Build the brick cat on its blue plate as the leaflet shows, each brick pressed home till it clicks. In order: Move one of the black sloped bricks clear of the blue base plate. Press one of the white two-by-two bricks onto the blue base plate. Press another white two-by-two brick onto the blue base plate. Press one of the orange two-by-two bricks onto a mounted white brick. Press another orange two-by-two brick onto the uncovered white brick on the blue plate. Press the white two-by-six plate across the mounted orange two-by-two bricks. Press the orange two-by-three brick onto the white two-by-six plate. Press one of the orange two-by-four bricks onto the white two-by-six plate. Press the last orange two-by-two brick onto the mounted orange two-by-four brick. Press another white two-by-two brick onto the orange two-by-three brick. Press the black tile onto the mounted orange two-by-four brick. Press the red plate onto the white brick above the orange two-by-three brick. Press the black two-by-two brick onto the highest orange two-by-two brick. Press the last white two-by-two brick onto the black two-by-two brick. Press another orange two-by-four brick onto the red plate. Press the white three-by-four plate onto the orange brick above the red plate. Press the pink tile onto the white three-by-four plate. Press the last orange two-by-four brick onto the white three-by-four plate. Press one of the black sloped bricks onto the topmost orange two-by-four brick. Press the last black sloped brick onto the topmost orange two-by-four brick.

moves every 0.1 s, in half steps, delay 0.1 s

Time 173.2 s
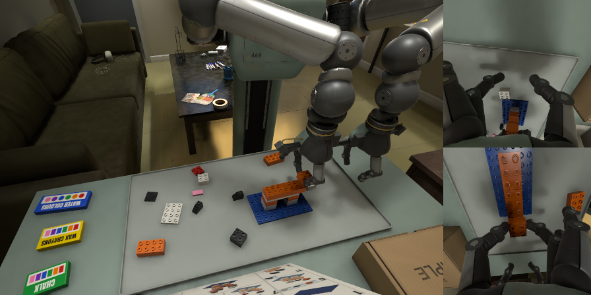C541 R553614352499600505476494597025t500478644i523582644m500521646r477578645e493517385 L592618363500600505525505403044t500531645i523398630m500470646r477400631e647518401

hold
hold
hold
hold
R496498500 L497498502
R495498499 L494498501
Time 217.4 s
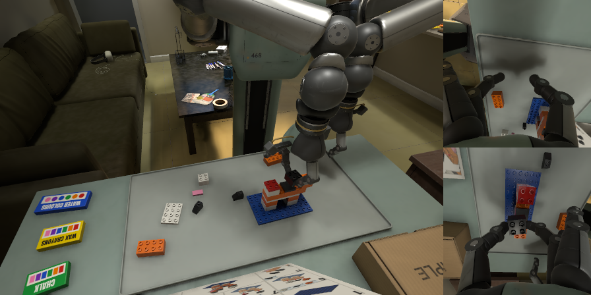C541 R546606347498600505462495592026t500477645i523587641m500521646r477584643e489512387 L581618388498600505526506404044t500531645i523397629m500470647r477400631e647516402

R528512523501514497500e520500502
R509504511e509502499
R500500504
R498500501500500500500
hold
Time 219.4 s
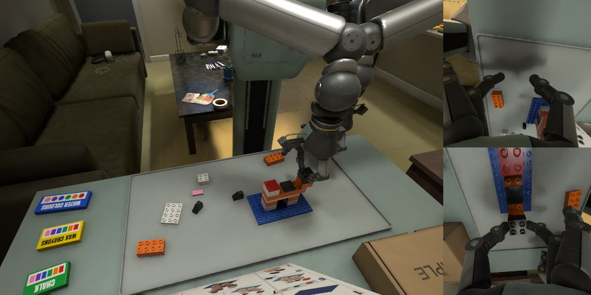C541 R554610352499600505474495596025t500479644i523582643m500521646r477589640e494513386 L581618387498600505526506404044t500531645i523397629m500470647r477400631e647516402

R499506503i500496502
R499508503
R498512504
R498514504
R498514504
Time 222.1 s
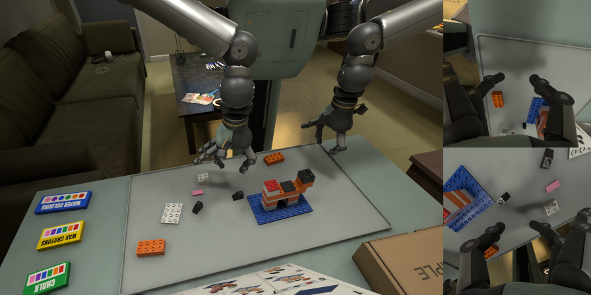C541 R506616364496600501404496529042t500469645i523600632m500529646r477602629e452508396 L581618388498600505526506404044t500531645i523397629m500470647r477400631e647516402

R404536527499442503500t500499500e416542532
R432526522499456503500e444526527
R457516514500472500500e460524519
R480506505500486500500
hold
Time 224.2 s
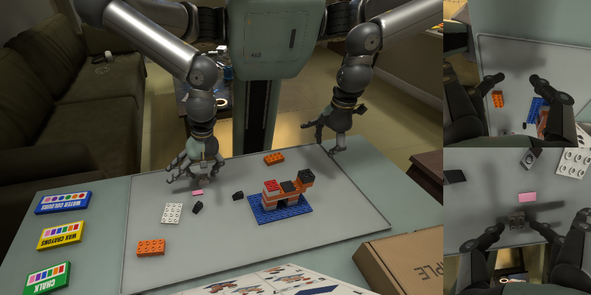C541 R485631371494600499402494483043t500469645i523600632m500529646r477603629e432522401 L581618387498600505526506404044t500531645i523397629m500470647r477400631e647516402

R499508503t500504500m500496500
Rt500504500m500496500
Rt500504501m500496501
Rt500504501m500496501
Rt500504500m500496500
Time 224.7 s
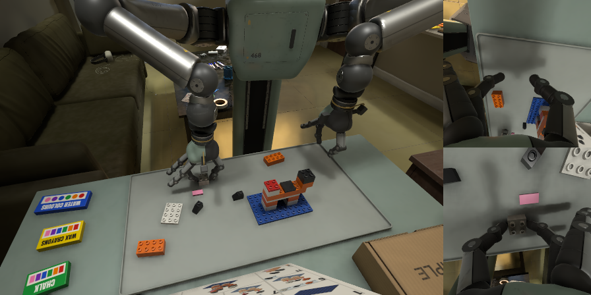C541 R485633371494600499402494483032t500474645i523599632m500524646r477603629e432524401 L581618388498600505526505404044t500531645i523397629m500470647r477400631e647516402

Rm500498500
Rt500504499i500503498m500494498r500499501
Rt500508498i500499500m500487496r500495504
Rt500511496i500496503m500483493r500494505
Ri500494505m500484494r500494505
R501498502t500512496i500494505m500484494r500494505
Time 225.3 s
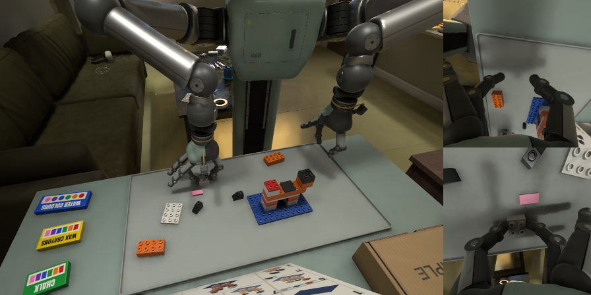C541 R485633371494600499402494483027t500476645i523599632m500521646r477600631e432524401 L581618387498600505526506404044t500531645i523397629m500470647r477400631e647516402

R505488501500502500500i500493505m500484495r500494505
R512476500500506500500i500493505r500493505
R529464494500516500500i500494504r500493505
R549454489500530500500i500494504r500496503
R573450482500544500500i500497502r500496503
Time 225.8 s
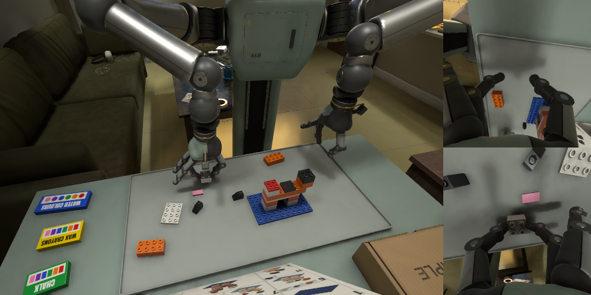C541 R488629370494600499401494489026t500477645i523589640m500521646r477590639e434521400 L580618388499600505526505404044t500531645i523397629m500470647r477400631e647516402

R589452477499554498500i500498501r500498501
R596454477499558498500r500499500
R596454477500560500500e589468470
R596454477500558500500i500498501r500498501e594460478
R598452476499560498500r500495502e590470483
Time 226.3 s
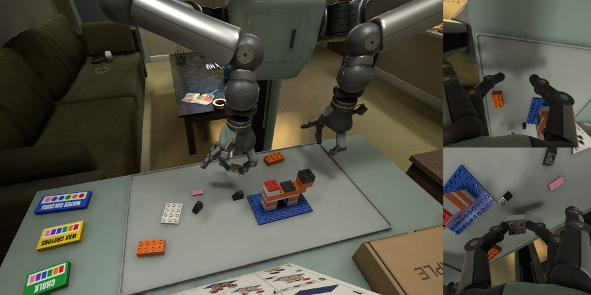C541 R511616364495600502407494537026t500477645i523585642m500521646r477587641e453515392 L581618387499600505526506404044t500531645i523397629m500470647r477400631e647516402

R596456477499560498500e592474489
R595458476499560498500i500498501r500496502e593480491
R598462476499560498500i500498501r500495502e595488494
R596470477499560498500e594494497
R585484479499554498500e586506495
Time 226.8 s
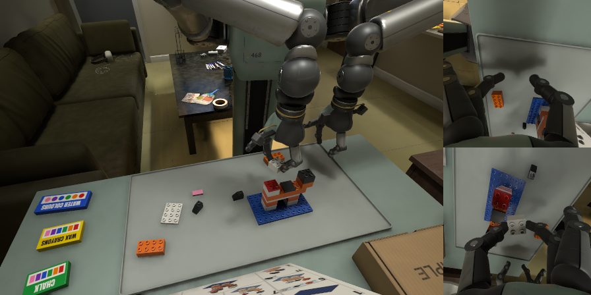C541 R535605357496600504438494578026t500477645i523583643m500521646r477582643e479508389 L581618387498600505526505404044t500531645i523397629m500470647r477400631e647516402

R569496482499544498500
R542504489499528498500
R520508495500514500500i500498501
hold
R499500503
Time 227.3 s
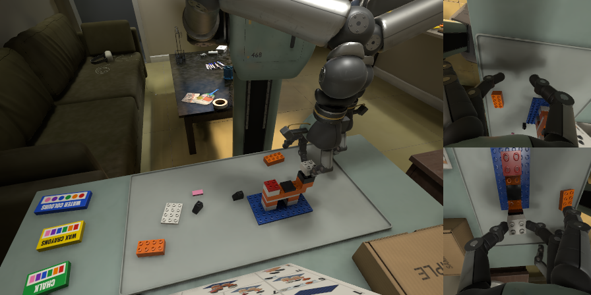C541 R555604351498600505474494597026t500477645i523582644m500521646r477578645e495511388 L581618387498600505526506404044t500531645i523397629m500470647r477400631e647516402

R498498504499500498500
hold
hold
hold
hold
hold
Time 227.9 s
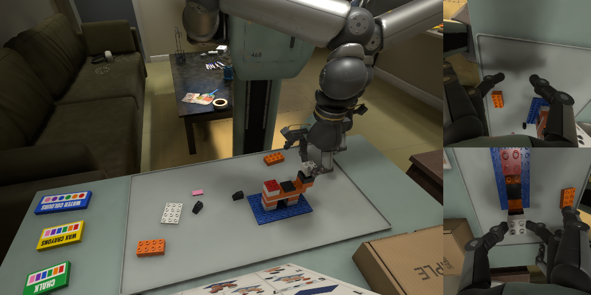C541 R555604352499600505475495597026t500477645i523581644m500521646r477578645e494511387 L581618387498600505526506404044t500531645i523397629m500470647r477400631e647516402

R497500502
hold
R497498502
hold
hold
Rt500518493i500501499m500474489r500502499
Rt500527488m500462480
Ri500499500m500461479r500501500
Ri500498501
Ri500497501r500499501
Rr500498501
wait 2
R498502501
R497506502499502503500
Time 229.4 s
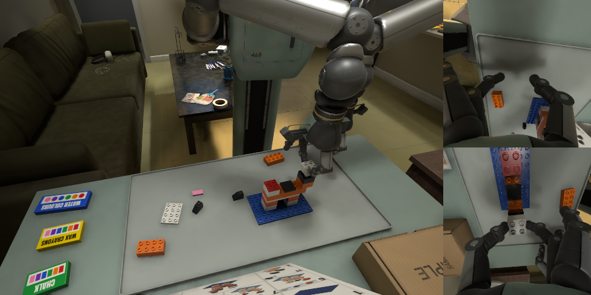C541 R555604352499600505475495597025t500478644i523578645m500520646r477578645e494511387 L581618387498600505526506404044t500531645i523397629m500470647r477400631e647516402

R497508502
R498506501
R498504501
R498506504
R498508504
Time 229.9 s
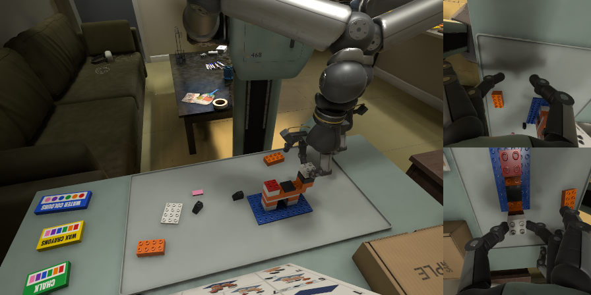C541 R554606351497600505476494597025t500478644i523578645m500520646r477578645e495512387 L581618387498600505526506404044t500531645i523397629m500470647r477400631e647516402

R497510502
R498514504
R498514504
hold
hold
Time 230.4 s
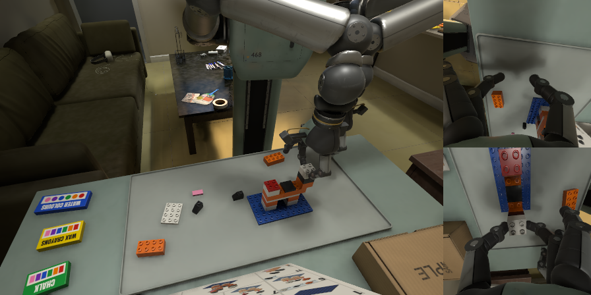C541 R554607351498600505476495597024t500478644i523578645m500520646r477578645e495512387 L581618388498600505526505404044t500531645i523397629m500470647r477400631e647516402

R498506504t500514495m500479492
R498502501t500500499m500499500 L498498501
R498500501t500499500m500500501
R498498501m500499500
Rt500499500m500499499
R498494501t500499500m500500499 L497498502
R494486501500498500500t500495500i500502499m500504499r500502499 L484500505500498500500
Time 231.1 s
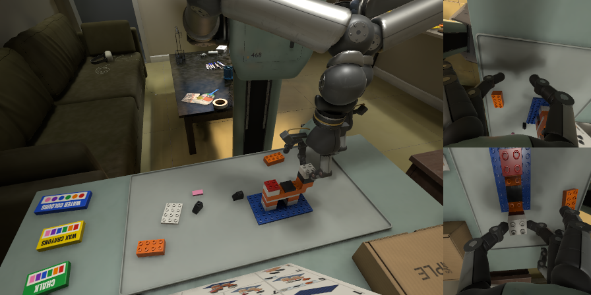C541 R555607351497600505476494597029t500476644i523578645m500523647r477578645e495512387 L581618387498600505526506404044t500531645i523397629m500470647r477400631e647516402

R487478501500496500500t500492500i500512494m500507500r500513493e496480509 L466504506
R463476501500488500500i500517491r500514492e478474511 L441508510500496500500
R437480500500476500500t500496501i500516490m500503501r500514492e454476509 L418512514500492500500
R411496495500468500500i500512491r500513491e434482507 L402514515500492500500
R394512494500462500500i500505496r500511492 L397516515500492500500
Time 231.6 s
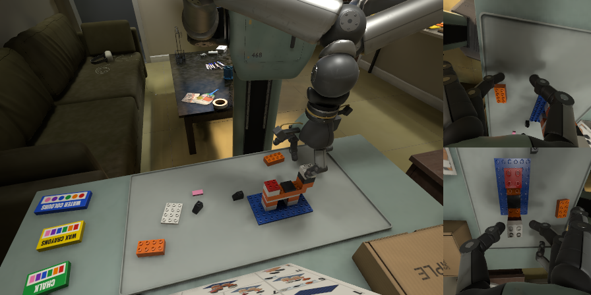C541 R549602351497600505469494595042t500469644i523591638m500529646r477589639e490507389 L572619389498600506529506404044t500531645i523397629m500470647r477400631e636517395

R387522495500458500500r500508494 L402514515500492500500
R387524495500458500500 L412512513498492501500
R387524495501456502500i500504497 L434510511498494501500
R389522494501458502500i500504496r500502498e426510512 L461506509
R389524494500458500500i500504496e416526511 L483502506
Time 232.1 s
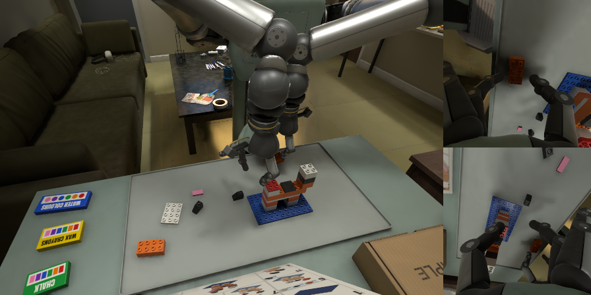C541 R517608349495600503433494574043t500469645i523599633m500529647r477601631e467505392 L545624393498600505536505407044t500531645i523397629m500470647r477400631e613521387

R387526495500458500500e418528514
R387524495501458502500e423530519
R389524494499456503500e427530523
R395524496498458501500e432534522
R403520498500462500500e442528523
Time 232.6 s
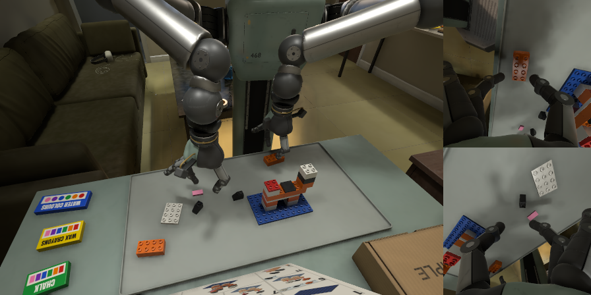C541 R486615347495600501409495541043t500469645i523602629m500529647r477601631e444512398 L542624393498600505536505407044t500531645i523397629m500470647r477400631e611521387

R427514499501472502500e464516517
R455508499499482503500
R483502499
hold
R501498502500500500500
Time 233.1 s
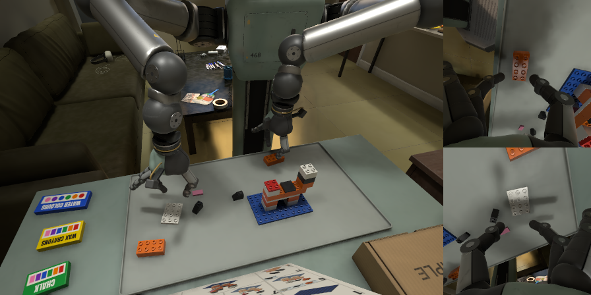C541 R468619346494600500402494519043t500469645i523603629m500529647r477601631e434516403 L542624393498600505536505407044t500531645i523397629m500470647r477400631e611521387

hold
hold
hold
hold
R505496501 L504498502
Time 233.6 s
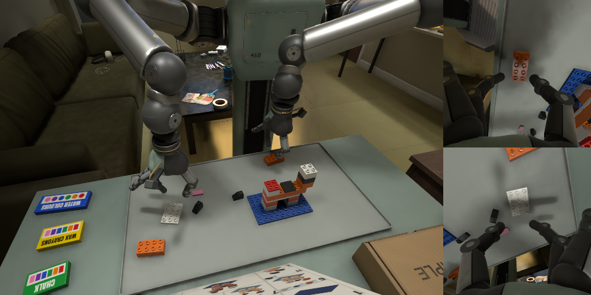C541 R468619346494600500402494519043t500469645i523603629m500529647r477601631e434516403 L542624393498600505536505407044t500531645i523397629m500470647r477400631e611521387

R507496503 L505498501
hold
R504498502
hold
hold
R501498502 L503506501
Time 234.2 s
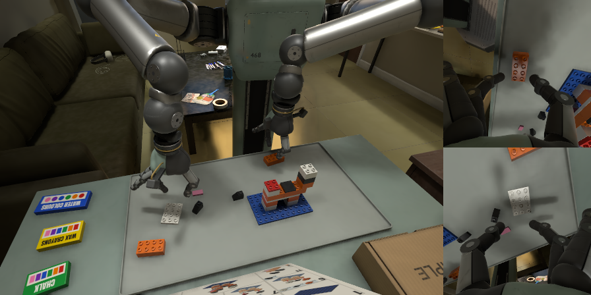C541 R469619346494600500402494519043t500469645i523603629m500529647r477601631e434516402 L543624393498600505536505407044t500531645i523397629m500470647r477400631e611521387

L505516501
L507528500e493512497
L504534500t500498500m500502500r500498498e492516495
L503530501t500495500m500505500
L504520502t500495500
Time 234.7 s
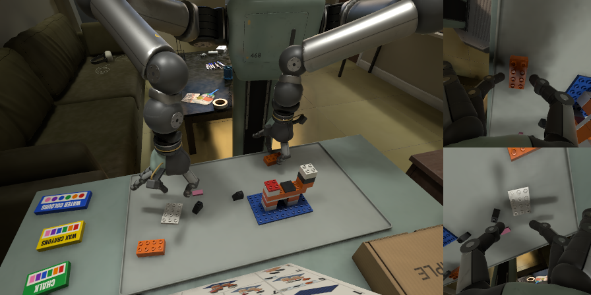C541 R468619346494600500402494519043t500469645i523603629m500529647r477601631e434516402 L543631393498600505536506407042t500531645i523397629m500471647r477400632e610524386

Lt500495500m500505500r500497497
Lt500495500m500505500
L501498502t500495500m500505500
Lt500495500m500505500
Lt500498499m500502499
Lt500495498i500502501m500509497r500498498
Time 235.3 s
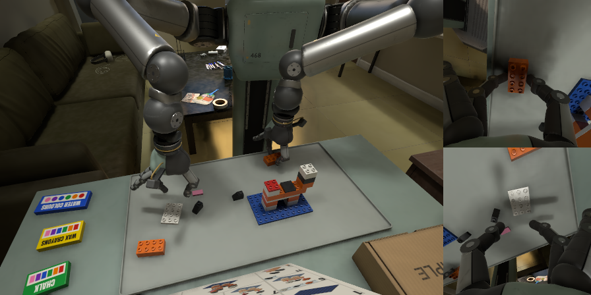C541 R468619346494600500402494519043t500469645i523603629m500529647r477601631e434516403 L544633393498600505536506407028t500524645i523398630m500478646r477401633e610526386

Lt500491497i500505504m500515495r500501501
Lt500489496i500506505m500516494r500505504
Li500506505m500516495r500506505
Li500506505r500506505
Lt500489497i500506505r500505504
Rt500494502m500507502 Li500507505
Rt500479504m500521503
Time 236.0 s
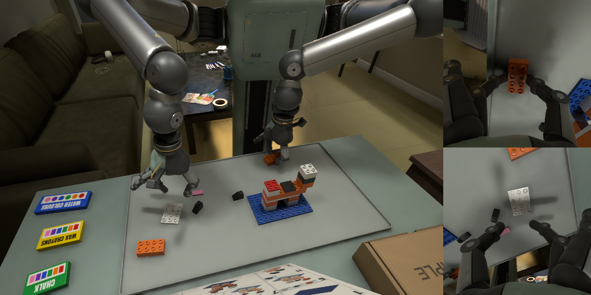C541 R468619346494600500402494519043t500469645i523603629m500529647r477601631e434516402 L544633393498600505536506407026t500523644i523406636m500479646r477408638e610526386

Rt500464502m500535501
Rt500464499m500537498 Li500504502r500501500
Rt500471496m500527497 Li500504502
Rt500484496m500514497 Li500504502
Rt500491497 Li500505502
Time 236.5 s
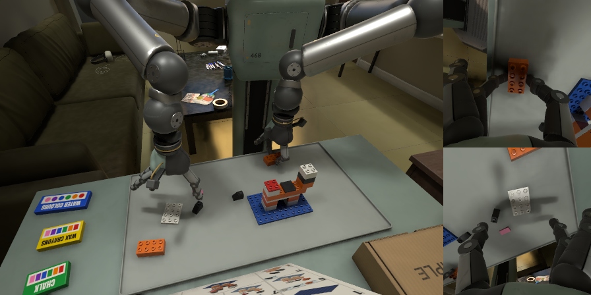C541 R468619346494600500402494519119t500433648i523603629m500569648r477601631e434516403 L544633393498600505536506407026t500523645i523414641m500479646r477414642e610526386

hold
Rt500499499m500499500r500502498 L501498502t500490497i500505502
Rt500504500m500495500 L500488500499496498500i500504502
Rt500508500m500491500 L499476494499492498500
Rt500510500m500490500 L497460479500480500500
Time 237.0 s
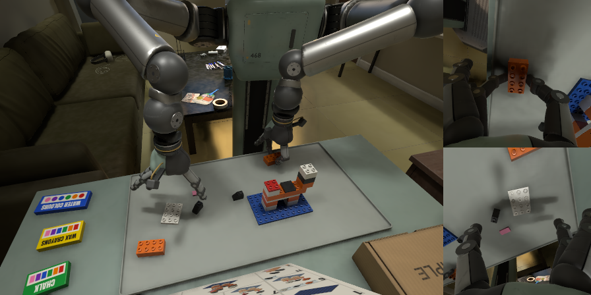C541 R469619346494600500402494519126t500426645i523603629m500572647r477601631e434516403 L543632392498600505537505407026t500523645i523420644m500479646r477417643e610525386

Rt500510499m500490499 L492450460500464500500
Rt500508499m500490499 L487446443500448500500
R500500500t500507499m500490499 L485446432500438500500
R494510494499500498500t500506500m500489500e496520493 L482446427500434500500
R488522488500500496500t500507500m500489500e489534493 L481446425498432501500e481482504
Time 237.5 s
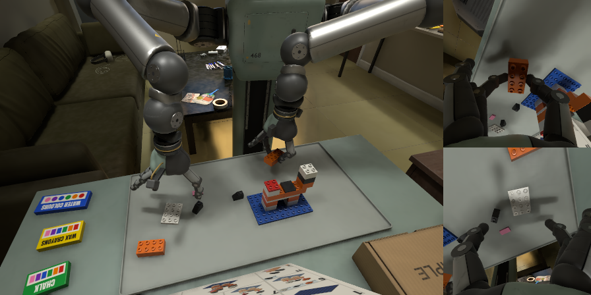C541 R468619346494600500402494519098t500440645i523603629m500556646r477600631e434516402 L540619380497600504569505428026t500523645i523422645m500479646r477417644e611521387

R480538482500500493500t500507500m500488497e488544491 L481448425498430501500e473468509
R476546479499500494500t500508500m500488492e486552492 L482452427500432500500e466472509
R485538486499500494500t500508500e490542492 L483460426500432500500e461488505
R494524494t500509498m500495493 L486472429498434501500e455490503
R499510498t500509495m500497494 L487486436498440501500e456500501
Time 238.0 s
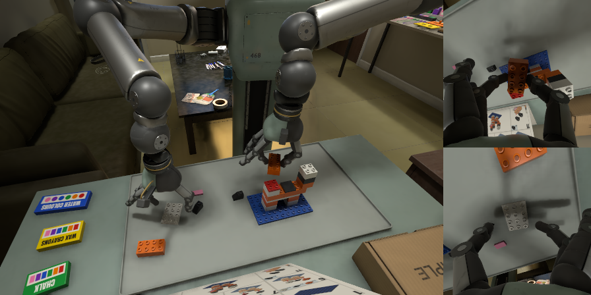C541 R463629341500600500402500520072t500449645i523603629m500538640r477600631e430527401 L534606359495600501599505486026t500523645i523422645m500479646r477417644e603515389

Rt500509492m500498496 L488498449498452501500e458512497
Rt500509491 L494508466498468501500e471518494
Rt500505493 L498508485498484501500e485514495
Rt500504495 L501506497e491510496
Rt500501501i500499501m500497499r500502498 Le492506498
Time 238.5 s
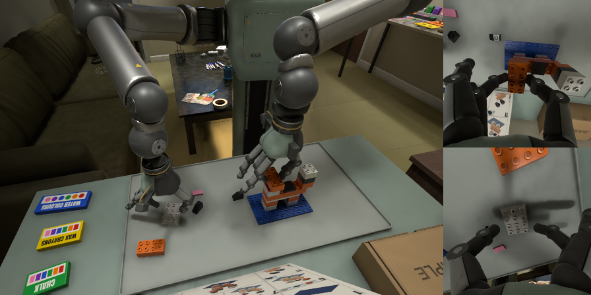C541 R463631341500600500402500519055t500462636i523603629m500535635r477600631e430528401 L531606346495600499597505525026t500523645i523422645m500479646r477417644e595516389

Rt500498502i500500501m500501500
Rt500499500m500499500
Rt500500497m500501500r500504497 Lt500487496i500499499m500521492r500494496
Lt500479492i500497499m500532485r500493496
Ri500502498m500501500r500503498 Lt500474488i500498499m500538479
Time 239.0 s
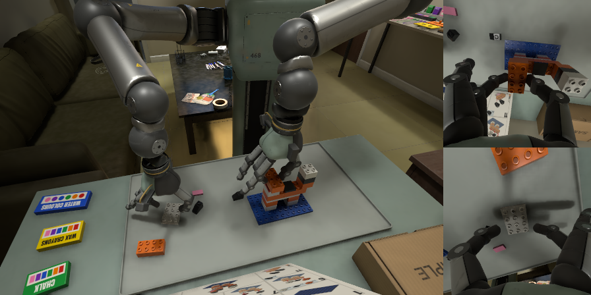C541 R463631341500600500402500520054t500463635i523602630m500534634r477600632e430528401 L531606346495600499597505525026t500523645i523422645m500479646r477417644e595516389

Ri500502498 Lt500473488i500499500m500539479r500495497
Li500502501
Lr500499499
hold
Ri500503497
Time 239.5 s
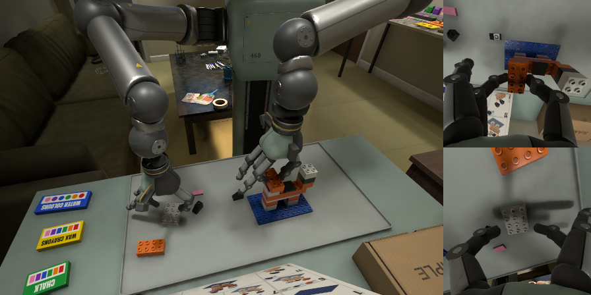C541 R463631341500600500402500520054t500463632i523601631m500535634r477602630e430528401 L531606346495600499597505525025t500522644i523421645m500479646r477411640e595516389

Lr500502501
Li500501500r500504502
L504502502
L506506506500502500500r500504502
L506506506r500504502
L502504503
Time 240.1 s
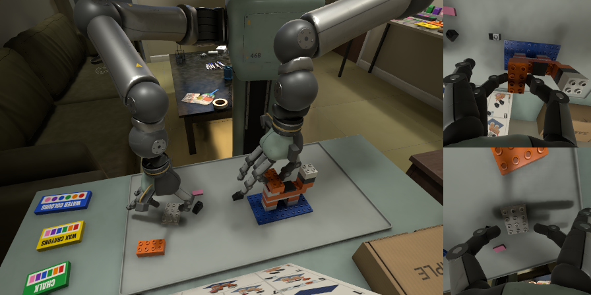C541 R463631341500600500402500519054t500463632i523601631m500535634r477602630e430528401 L532607346495600499597505524025t500522644i523423645m500479646r477416642e596517388

L501506502r500504502
L501506502
L502506503
L502510503
L504512502
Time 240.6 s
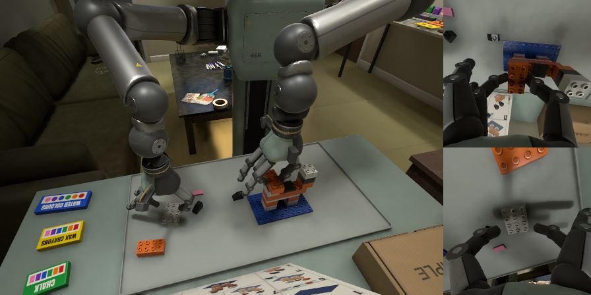C541 R463631341500600500402500519054t500463632i523601631m500535634r477602630e430528401 L532608346495600499597505524025t500522644i523423645m500479646r477420644e596518388

L504514502
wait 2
L502506503t500480492m500531486r500501500
L504502502t500493498m500511497
L504498502t500501500m500500501r500499500
L504496502m500499500r500499500
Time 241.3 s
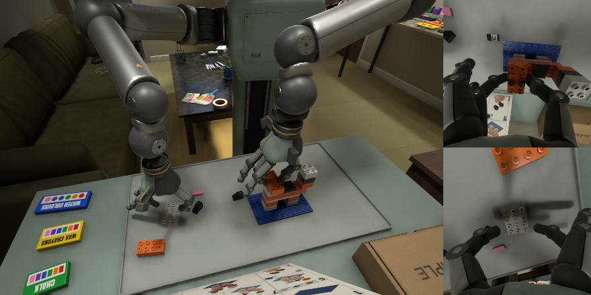C541 R463631341500600500402500519054t500463632i523601631m500535634r477602630e430528401 L532609346495600499597505524026t500522644i523423645m500479646r477421645e596518388

Lt500501500
L504496502m500500499
L502488503t500503500m500499500
L500476504500506500500t500499500i500475484m500503499r500478485
L492468507500518500500t500493499i500478487m500512497r500481487
L485466509500532500500t500486496i500488493m500521493r500489493
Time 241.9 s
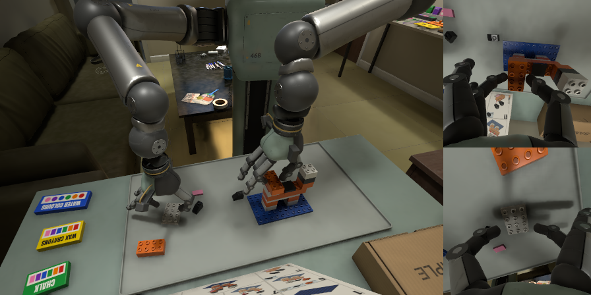C541 R463631341500600500402500520054t500463632i523601631m500535634r477602630e430528401 L532607347495600499597505522031t500525644i523418643m500476646r477417643e596517389

L477474512500548500500t500483494i500506504m500525490r500505503
L472484512500560500500t500504501i500495495m500493502r500494495
L469492514500566500500i500492493m500485506
L466496513498566501500i500490493r500491493
L467508515498568501500i500496497
